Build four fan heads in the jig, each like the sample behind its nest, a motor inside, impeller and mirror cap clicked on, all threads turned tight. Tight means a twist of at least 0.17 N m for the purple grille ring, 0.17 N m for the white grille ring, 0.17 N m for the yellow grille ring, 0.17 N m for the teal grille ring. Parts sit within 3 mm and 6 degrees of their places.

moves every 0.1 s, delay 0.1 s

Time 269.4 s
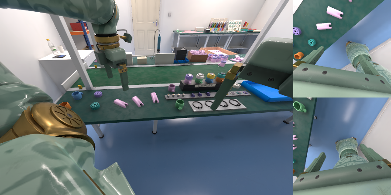C540 R547540275501600501566500425110e588496215 L472553332500600500567500426110e407491301 E548541

hold
B500502503
B501507510
R499499500 L499500500 B501514521
B502521532
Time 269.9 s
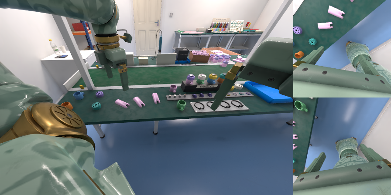C540 R547540275500600501566500425110e588496216 L472553332500600501567500426110e406491302 E548541

B502527543
B502533552
B502539560
B502544567
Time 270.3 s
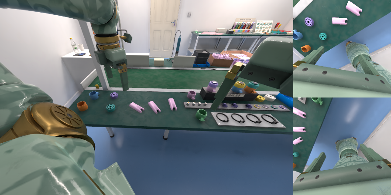C540 R547540275500600501566500425110e588495216 L472553332500600500567500426110e406491302 E548541

B502548574
B502551578
B501553582
B501554584
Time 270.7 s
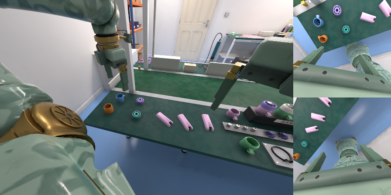C540 R547540275500600501566500425110e588495215 L472553332500600500567500426110e406491301 E548541

B501554584
B502553582
B502552579
B502549575
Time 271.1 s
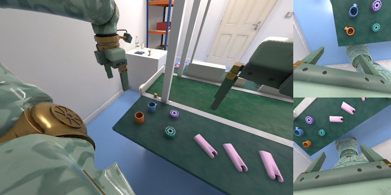C540 R547540275501600500566500425110e588495215 L472553332500600500567500426110e406491301 E548541

B502545570
B502541563
B502535555
B502530546
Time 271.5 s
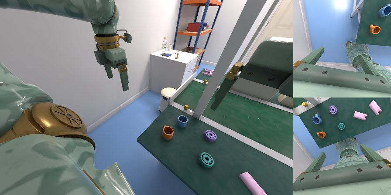C540 R547540275501600500566500425110e588495215 L472553332501600500567500426110e407491301 E548541

B501523535
B501516525
B501509515
hold
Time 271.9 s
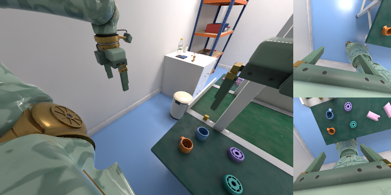C540 R547539275501600500566500425110e588495215 L472553332501600500567500426110e407491301 E548541

hold
hold
hold
R499500500
